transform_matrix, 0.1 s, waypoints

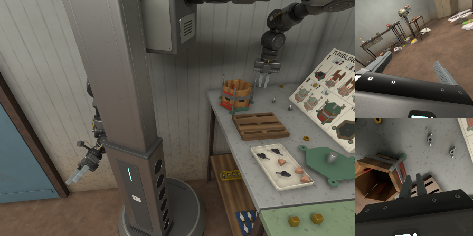R 398 -422 978, 0 1 -100, 6 -100 -1, 14. L -285 219 747, -99 -1 -14, 8 77 -63, 110. Base. Camera -580 -435 1422, 74 37 -57, 42 -91 -5
right matrix: 0.998 0.055 -0.003 0.398 0.055 -0.998 0.009 -0.422 -0.002 -0.010 -1.000 0.978; gripper: 0.014
left matrix: -0.115 0.083 -0.990 -0.285 0.639 0.769 -0.009 0.219 0.761 -0.634 -0.142 0.747; gripper: 0.110
base: 0.000 0.000 0.000

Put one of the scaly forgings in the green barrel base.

right matrix: 0.999 0.055 -0.001 0.400 0.055 -0.998 0.020 -0.435 0.000 -0.020 -1.000 0.974
left matrix: -0.112 0.086 -0.990 -0.285 0.628 0.778 -0.004 0.219 0.770 -0.622 -0.141 0.747
base: 0.000 0.000 0.001
